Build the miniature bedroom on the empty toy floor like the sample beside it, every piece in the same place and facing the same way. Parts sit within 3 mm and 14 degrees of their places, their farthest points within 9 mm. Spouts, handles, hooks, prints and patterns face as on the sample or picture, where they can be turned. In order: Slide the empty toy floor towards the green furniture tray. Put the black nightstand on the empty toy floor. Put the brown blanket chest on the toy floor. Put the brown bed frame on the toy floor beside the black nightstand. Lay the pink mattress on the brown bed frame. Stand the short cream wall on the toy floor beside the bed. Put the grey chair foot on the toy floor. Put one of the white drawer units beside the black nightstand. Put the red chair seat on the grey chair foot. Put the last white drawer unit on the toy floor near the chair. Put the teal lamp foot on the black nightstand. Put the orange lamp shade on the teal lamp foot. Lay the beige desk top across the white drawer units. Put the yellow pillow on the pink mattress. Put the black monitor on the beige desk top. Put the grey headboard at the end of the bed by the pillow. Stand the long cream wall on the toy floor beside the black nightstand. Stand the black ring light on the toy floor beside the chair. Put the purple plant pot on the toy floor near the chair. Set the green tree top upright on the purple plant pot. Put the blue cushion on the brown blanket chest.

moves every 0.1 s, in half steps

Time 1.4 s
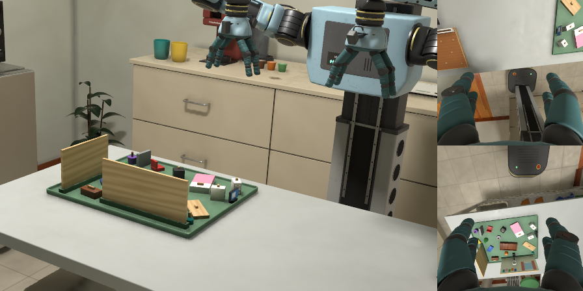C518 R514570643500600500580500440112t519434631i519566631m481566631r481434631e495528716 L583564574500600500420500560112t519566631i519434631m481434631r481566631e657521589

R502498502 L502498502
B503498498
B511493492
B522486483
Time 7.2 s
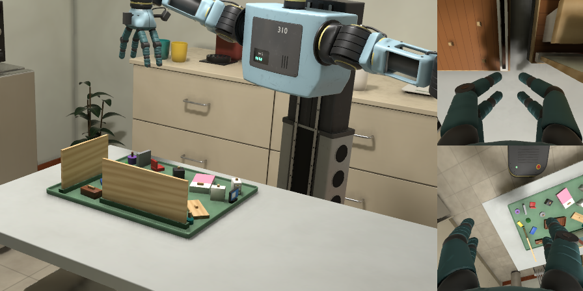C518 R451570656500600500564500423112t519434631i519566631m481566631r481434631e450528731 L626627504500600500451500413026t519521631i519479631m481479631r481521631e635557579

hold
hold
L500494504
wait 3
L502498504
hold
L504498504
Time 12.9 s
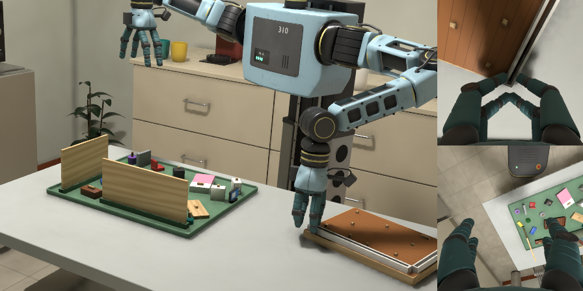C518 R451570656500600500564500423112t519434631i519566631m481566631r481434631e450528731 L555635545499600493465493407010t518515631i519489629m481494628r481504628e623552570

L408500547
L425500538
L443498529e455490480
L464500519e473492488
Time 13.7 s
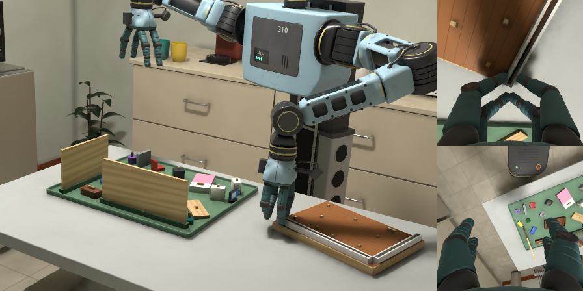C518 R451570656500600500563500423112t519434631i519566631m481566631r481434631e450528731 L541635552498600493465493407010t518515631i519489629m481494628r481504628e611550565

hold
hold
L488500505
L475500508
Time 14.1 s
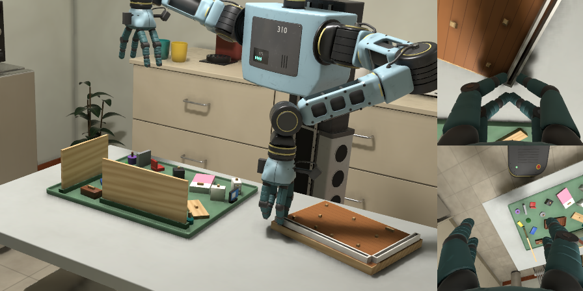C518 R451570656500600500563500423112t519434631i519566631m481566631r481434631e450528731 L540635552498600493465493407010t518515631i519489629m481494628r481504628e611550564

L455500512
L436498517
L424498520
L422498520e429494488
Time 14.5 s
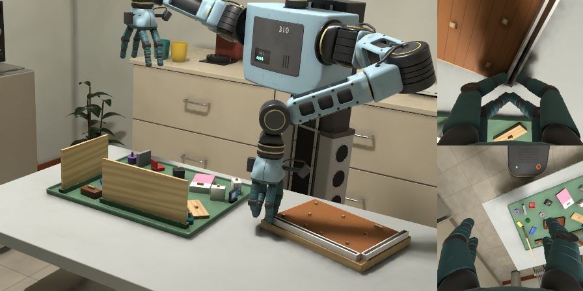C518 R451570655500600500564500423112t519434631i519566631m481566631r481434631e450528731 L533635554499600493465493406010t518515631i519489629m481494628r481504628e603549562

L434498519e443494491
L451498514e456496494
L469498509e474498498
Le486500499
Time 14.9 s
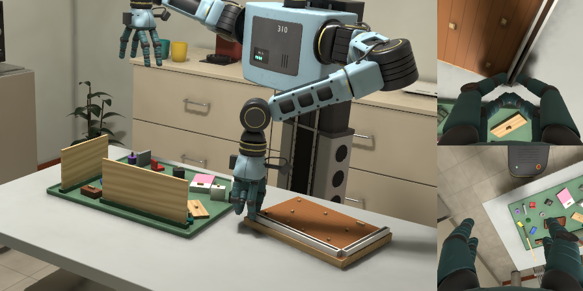C518 R451570656500600500564500423112t519434631i519566631m481566631r481434631e450527731 L524635556499600493465493406010t518515631i519489629m481494628r481504628e595549561

hold
hold
hold
hold
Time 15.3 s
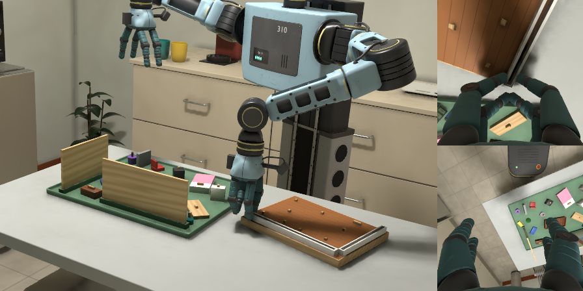C518 R450570656500600500563500423112t519434631i519566631m481566631r481434631e450527731 L523635556498600493465493406010t518515631i519489629m481494628r481504628e594549561

hold
Lt501479490i500526485m500521487r500479487
Lt500492497i500510496m500507496r500493496
Lt500501500i500499500m500499500r500501500
Lt500503500i500497500m500497500r500503500
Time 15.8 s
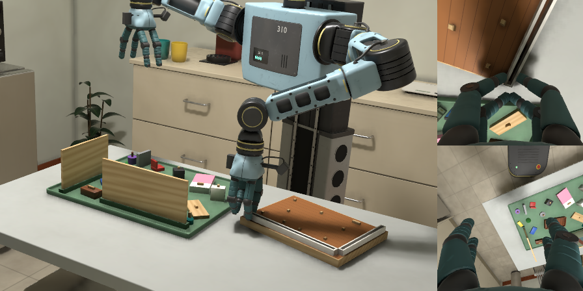C518 R451570656500600500563500423112t519434631i519566631m481566631r481434631e450527731 L523635556498600493465493406012t518516631i519488629m481493628r481505628e594549561

Lt500505500i500495500m500495500r500505500
Lt501513500i500484501m500484502r500517502
Lt501512499i500482501m500484502r500518502
Lt501506499i500481501m500486502r500515502
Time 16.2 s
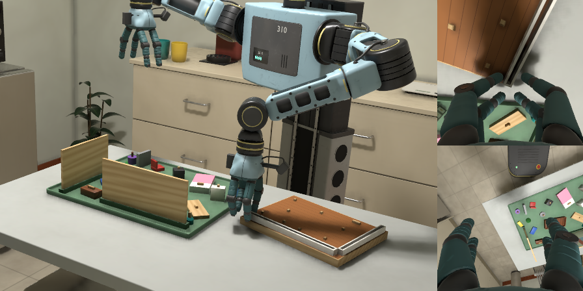C518 R451570656500600500564500423112t519434631i519566631m481566631r481434631e450527731 L523635556498600493466493406033t518527631i519478630m481481630r481518630e594549561

Li500484501m500492501r500509501
Lt500499500i500487501m500495501
hold
hold
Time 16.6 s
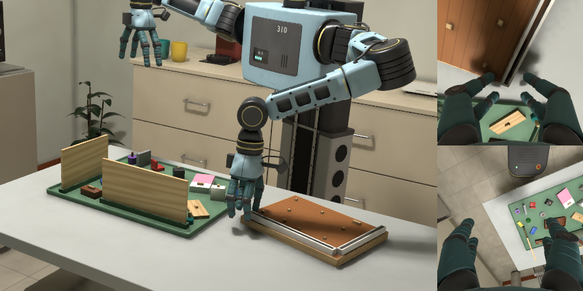C518 R451570656500600500564500423112t519434631i519566631m481566631r481434631e450527731 L523635556498600493466493406045t519528631i519467630m481473631r481527631e594548561

Li500494501
Li500495501
L502498502i500497502
L502480502i500498502
L502454502i500499502
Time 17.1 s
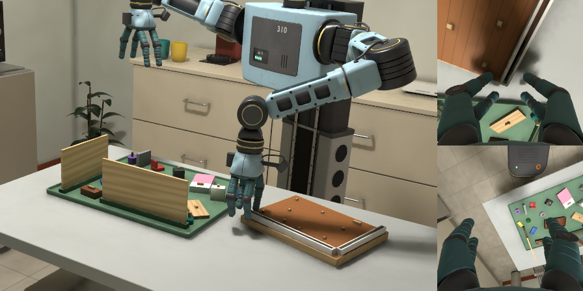C518 R450570656500600500564500423112t519434631i519566631m481566631r481434631e450527731 L523633556498600493466493406047t519528631i519465632m481473631r481527631e594548561

L502418502502500500500i500504500
L502390502506500498500i500507499
L502372502508500499500i500507499e518462505
L502370502510500497500
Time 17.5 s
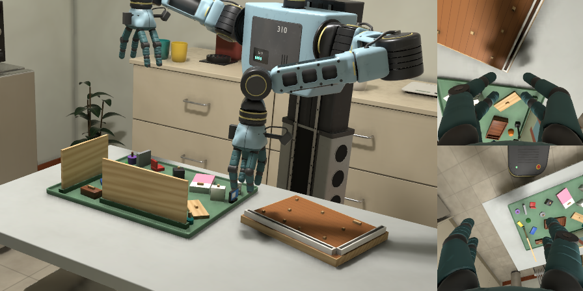C518 R451570656500600500564500423112t519434631i519566631m481566631r481434631e450527731 L523618556498600495466495406042t519528631i519470631m481473631r481527631e599544562

L502390502
L502416502506500497500
L502452502
L502478502
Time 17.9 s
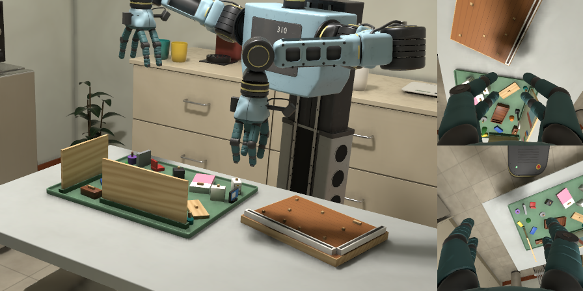C518 R451570656500600500564500423112t519434631i519566631m481566631r481434631e450528731 L523602557499600499466499406040t519528631i519472631m481473631r481527631e600540563

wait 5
L502500500
hold
hold
hold
B500499500
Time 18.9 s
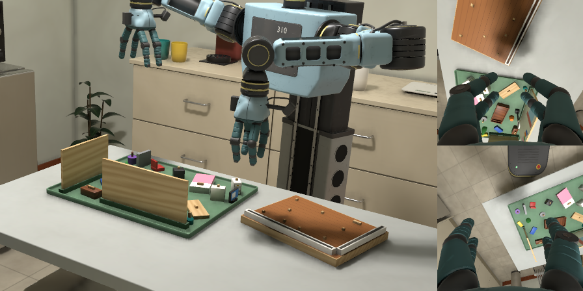C518 R451570656500600500564500423112t519434631i519566631m481566631r481434631e450528731 L523601556499600499466499406040t519528631i519472631m481473631r481527631e600540563

B502493500
B505481500
B510467499
B513454499
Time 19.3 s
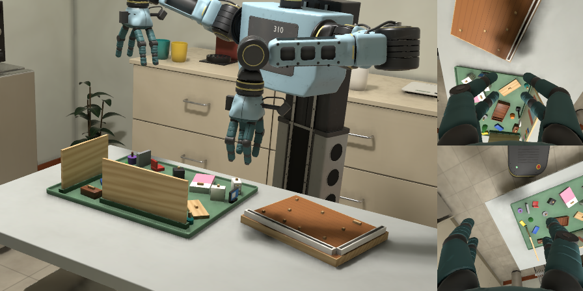C518 R446569659500600501564501423112t519434631i519566631m481566631r481434631e444528736 L519602559499600500466500406040t519528631i519472631m481473631r481527631e594539567

B516445498
B517439499
B518438499
B517440499
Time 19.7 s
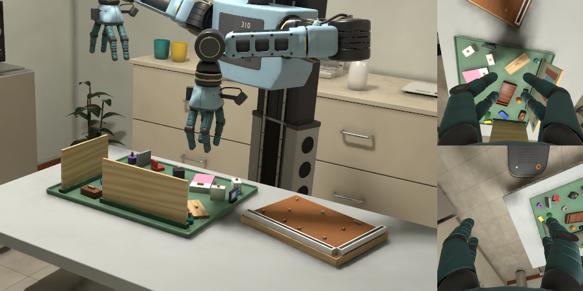C518 R424570675500600500563500422112t519434631i519566631m481566631r481434631e424528750 L496601575500600499466499406040t519528631i519472631m481473631r481527631e573540581

B515446498
B512455499
B509467499
B505481500
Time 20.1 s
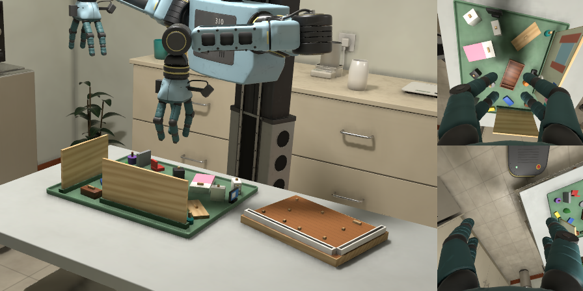C518 R408570686501600500563500422112t519434631i519566631m481566631r481434631e408528762 L480601586500600499465499406040t519528631i519472631m481473631r481527631e556540592

hold
hold
hold
hold
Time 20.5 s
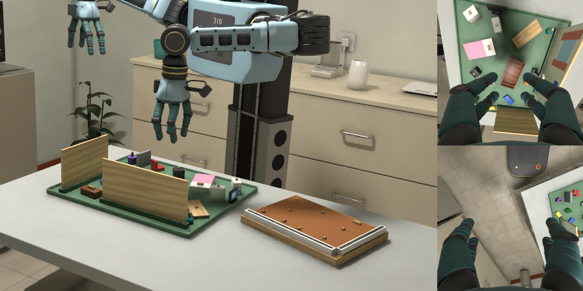C518 R407570687500600500563500422112t519434631i519566631m481566631r481434631e406528763 L479602587499600500465499406040t519528631i519472631m481473631r481527631e555540593

hold
hold
hold
hold
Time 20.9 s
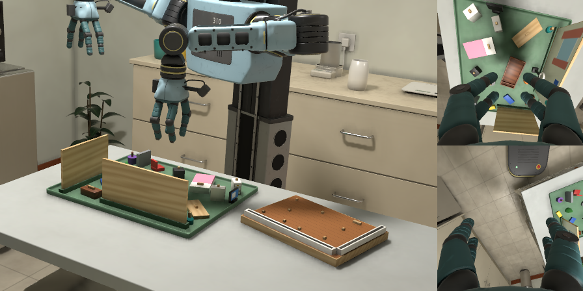C518 R406570687500600500563500422112t519434631i519566631m481566631r481434631e406528763 L478601588500600499465499406040t519528631i519472631m481473631r481527631e555540593

hold
hold
hold
L502484504500502500500
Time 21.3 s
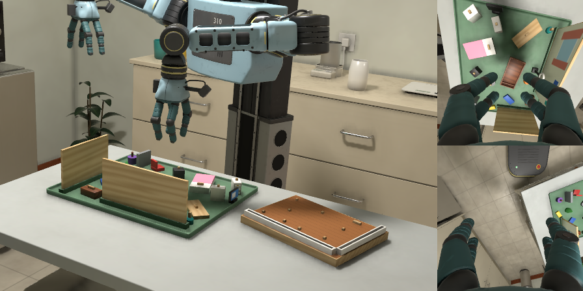C518 R406570687500600500563500422112t519434631i519566631m481566631r481434631e406528763 L478601587499600499465499406040t519528631i519472631m481473631r481527631e555540593

L503470512500506500500t500497500i500506499m500506499r500495500
L505466541500524500500t500500501i500501500m500501500r500500501
L508478573500546500500t500496500i500507499m500507499r500494499
L509502605500576500500t500500501i500498500m500498500r500502500
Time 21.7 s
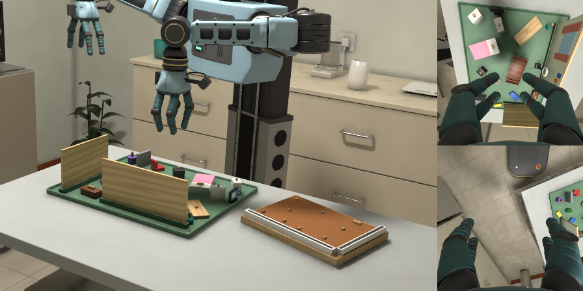C518 R406570687500600500563500422112t519434631i519566631m481566631r481434631e406528763 L479597593499600499455499411035t519527631i519475631m481476631r481525631e556539593

L510524623500596498500t500500499i500498500r500502500
L512554627500602498500t500501500
L510576619502596498500e470510494
L510594597502578500500e462516495
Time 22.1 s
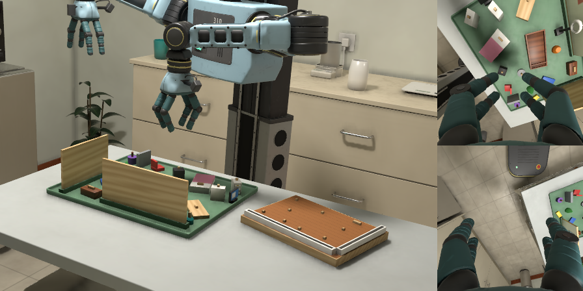C518 R406570687500600500563500422112t519434631i519566631m481566631r481434631e406528763 L480602610500600499418499443036t519526631i519474631m481474631r481526631e554540593

L508602575502558500500
L506590547502536500500
L504568524502520500500
L503540510
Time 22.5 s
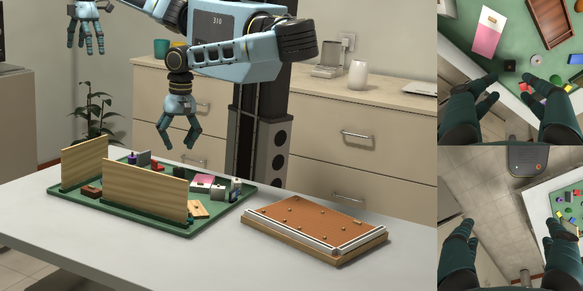C518 R406570687500600500563500422112t519434631i519566631m481566631r481434631e406528763 L481620623500600500404500474037t519526631i519474631m481474631r481526631e548544592

L504520504
hold
hold
hold
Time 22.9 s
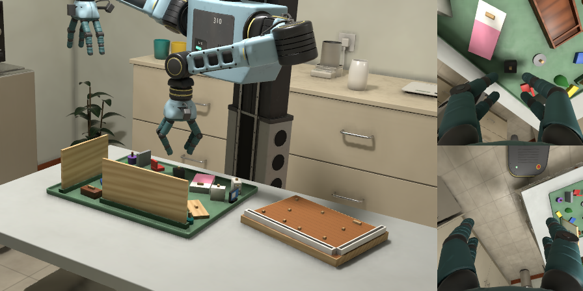C518 R406570687500600500563500422112t519434631i519566631m481566631r481434631e406528763 L481622623500600500403500475037t519526631i519474631m481474631r481526631e547545592

L500516502
L500534502
L500556502
L502566502
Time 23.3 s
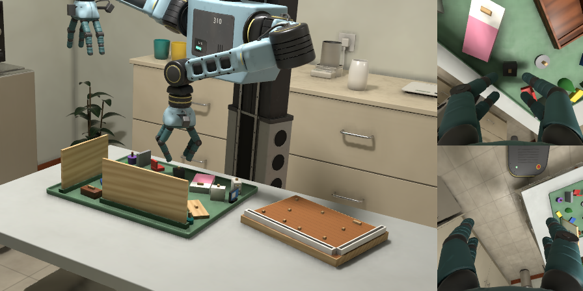C518 R406570687500600500563500422112t519434631i519566631m481566631r481434631e406528763 L481629623500600500403500475037t519526631i519474631m481474631r481526631e546546592

L502560500
L502544500
L502524502
hold
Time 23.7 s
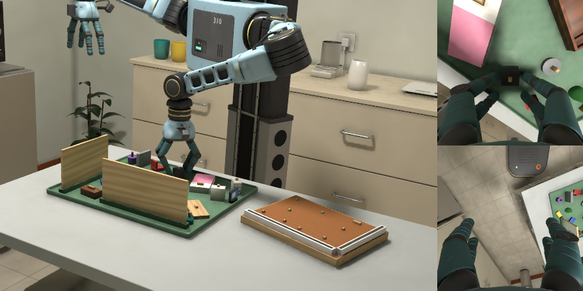C518 R406570687500600500563500422112t519434631i519566631m481566631r481434631e406528763 L481636623500600500403500475037t519526631i519474631m481474631r481526631e544550592

hold
hold
Lt500495500i500504500m500504500r500495500
hold
Lt500495500i500504500
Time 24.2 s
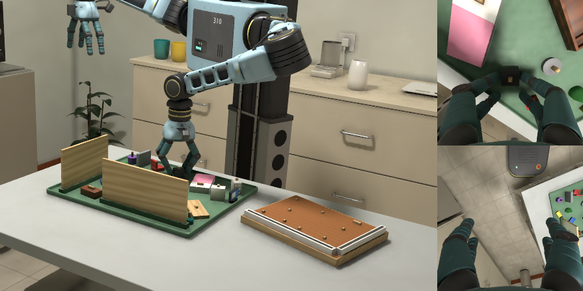C518 R406570687500600500563500422112t519434631i519566631m481566631r481434631e406528763 L481636623500600500403500475029t519522631i519477631m481477630r481522631e544550592

Lt500495500i500504500m500504500r500495500
Lt500496500i500504500m500504500r500496500
Lt500499500i500504500r500496500
Lt500499499i500501500m500500501r500499500
Lt500493498i500509498m500507498r500492498
Lt500487495i500516494m500515494r500485494
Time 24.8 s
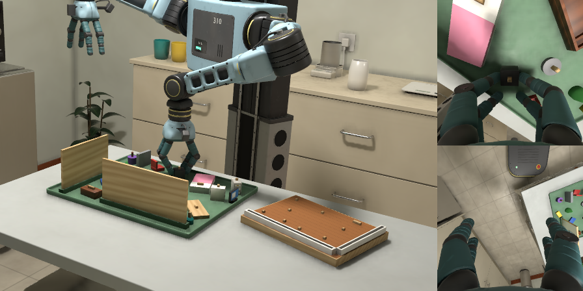C518 R406570687500600500563500422112t519434631i519566631m481566631r481434631e406528763 L481636623500600500403500475025t519519631i519478631m481481631r481517631e544550592

Lt500485495i500521492m500519492r500481492
Lt500487495m500513494r500487494
Lt500487496m500506498r500494498
L502498500t500489496i500518493m500503499r500497499
Lt500490497i500517494m500501500r500499500
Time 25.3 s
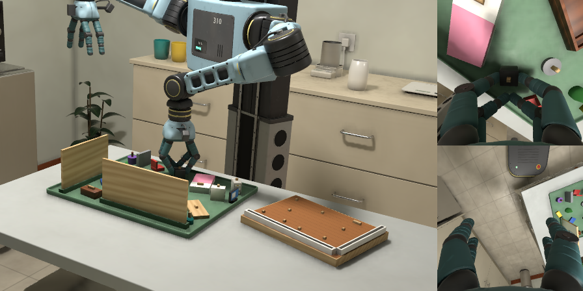C518 R406570687500600500563500422112t519434631i519566631m481566631r481434631e406528763 L481636623500600500403500475023t519518630i519479631m481493626r481506627e544550592

L502494500t500491497i500515495m500500501r500500501
L504478498500502500500t500492498i500513496m500499501r500501501e506484500
L511460491500504500500t500493498i500512496m500498501r500502500
L535442467500512500500t500494499i500511497m500497501r500503501
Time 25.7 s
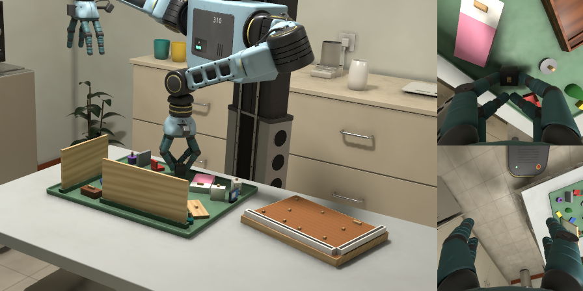C518 R406570687500600500563500422112t519434631i519566631m481566631r481434631e406527763 L482632622500600500403500476023t519518631i519479631m481491628r481507627e545548592

L563438439500520500500i500509497m500496501r500504501
L587448413500528500500t500494498m500496501
L603466398500536500500t500495498i500508498r500503501
L611482391498542498500t500495499i500508498m500497501
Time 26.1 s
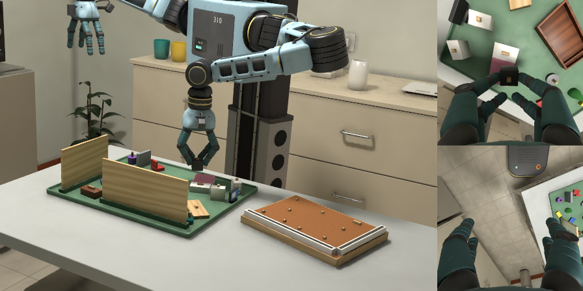C518 R407570687500600500563500422112t519434631i519566631m481566631r481434631e406527763 L494624610499600500401499490024t519518631i519479631m481488628r481510628e566548595

L612492389498546498500t500494498i500510497m500500501r500501500
L612498389498548498500t500493498i500513496m500503499r500497499e607534563
L612500389498550498500i500512496e589534564
L614500389498552498500m500502499r500498499
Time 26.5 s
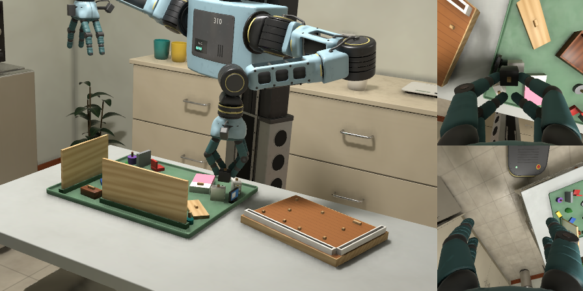C518 R406570687500600500563500422112t519434631i519566631m481566631r481434631e406528763 L515623588499600500402499521023t519518631i519479631m481489628r481509628e586553606

L614500389498552498500i500511497
L614500389498550498500t500494498i500510497m500499500r500501500
L614500389498550498500m500499501e526512528
L614500389498548498500e516512519
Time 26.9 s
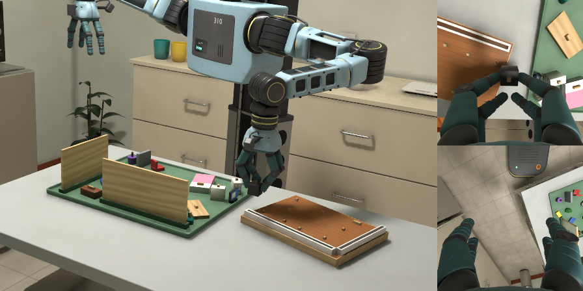C518 R407570687500600500563500422112t519434631i519566631m481566631r481434631e406528763 L531623572499600501411499545024t519518631i519479631m481489628r481509628e595556613

L612500389498544498500
L609504393498540498500
L603508400498534500500
L579518422496526500500
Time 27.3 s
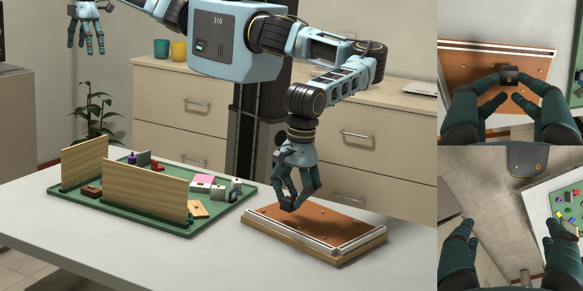C518 R407570687500600500563500422112t519434631i519566631m481566631r481434631e406527763 L551624551499600501426498567024t519518631i519479631m481488629r481510628e595556614

L552522450496516498500
L528520476
L513512489498504498500
hold
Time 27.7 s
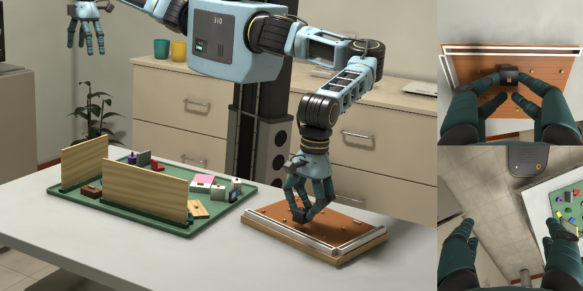C518 R407570687500600500563500422112t519434631i519566631m481566631r481434631e406527763 L556628546500600500430500571024t519518631i519479631m481488629r481510628e593555612

hold
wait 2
L500504504498500498500
L500508504
L498512504498500498500
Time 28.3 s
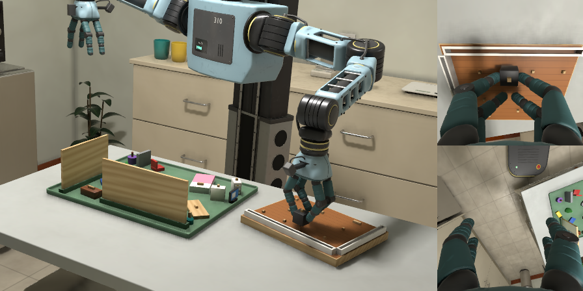C518 R407570687500600500563500422112t519434631i519566631m481566631r481434631e406527763 L556629546501600500430501571024t519518631i519479631m481488629r481510628e593555611

L498512502498500498500
L500510502
L500508502
L500508502
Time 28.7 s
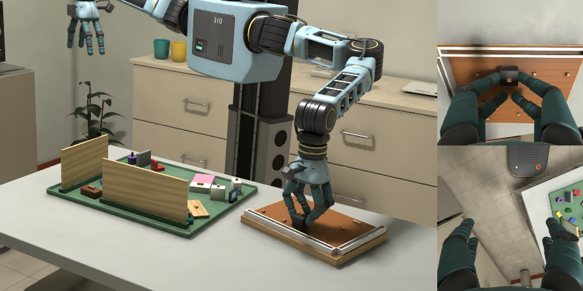C518 R407570687500600500563500422112t519434631i519566631m481566631r481434631e406527763 L556631546502600499430502571024t519518631i519479631m481488629r481510628e592555611

L500508502
hold
hold
Li500512496m500501499r500499500
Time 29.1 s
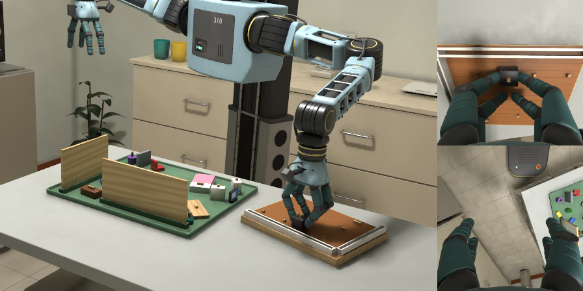C518 R407570687500600500563500422112t519434631i519566631m481566631r481434631e406527763 L556632546501600499430502571024t519518631i519479631m481488629r481510628e592555611

Lt500493498i500513496m500502499
Lr500498500
Lt500492498i500514496m500502499r500498499
L502506502m500502499
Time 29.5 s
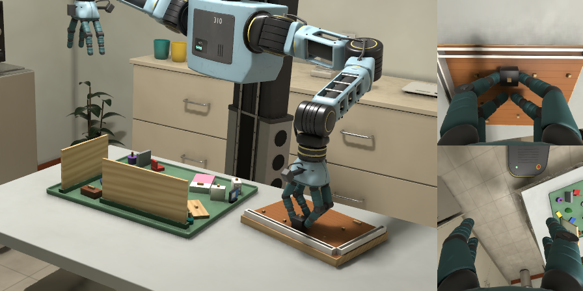C518 R407570687500600500563500422112t519434631i519566631m481566631r481434631e406527763 L556632546501600499430502571023t519518631i519479631m481490628r481508628e592555611

L502512502i500513496
L502514502t500492498i500512496m500500501
Lm500499501r500501501
Lt500493498i500511497
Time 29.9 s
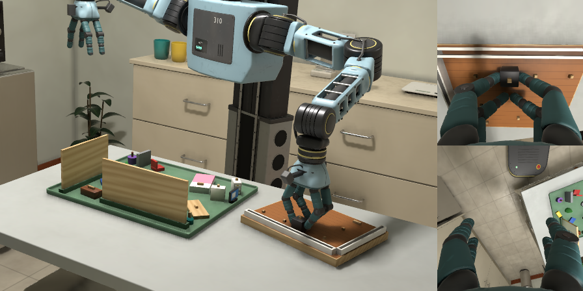C518 R406570688500600500563500422112t519434631i519566631m481566631r481434631e406527763 L556633546501600499430502571023t519519631i519480630m481490628r481508627e592555610

Lm500499500r500502501
Li500510497
Lt500495499i500507498m500499500
L502500502t500498500i500503500r500499500
L502498500t500501500i500499500r500501500
Lt500503500i500497500m500497500r500503500
L500494502t500505499i500495499m500495500r500505500
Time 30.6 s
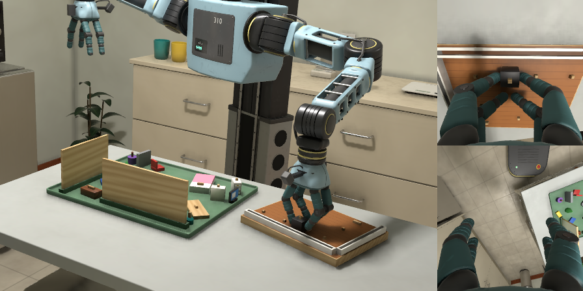C518 R406570687500600500563500422112t519434631i519566631m481566631r481434631e406527763 L556633546501600499430502571027t519521631i519478631m481489628r481510628e592555610

L500476502t500507500i500492500m500488502r500513502
L496450504i500497500m500488502r500513502e509510511
L477418510500506502500t500502500m500490502r500511502
L450396518498512502500m500494501r500507502
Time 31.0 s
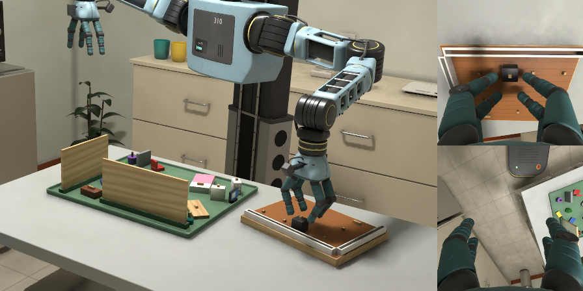C518 R407570687500600500563500422112t519434631i519566631m481566631r481434631e406528763 L555627546501600499430502572038t519527631i519473630m481477630r481522630e593556612

L415394529498522504500
L387406537496530506500r500503501
L366426543495538508500
L358444546495544508500
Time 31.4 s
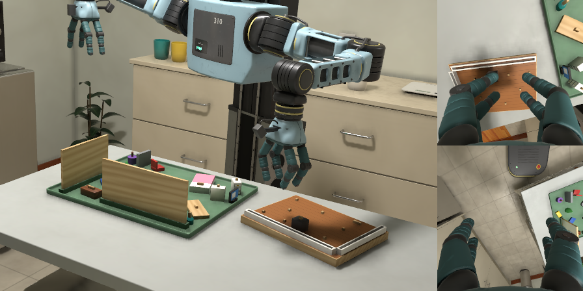C518 R407570687500600500563500422112t519434631i519566631m481566631r481434631e406528763 L539611551498600496442502581037t519527631i519474630m481474631r481526631e591554610

L352460548497548510500
L350472548497552510500
L345482549497554512500
L345490549499556514500
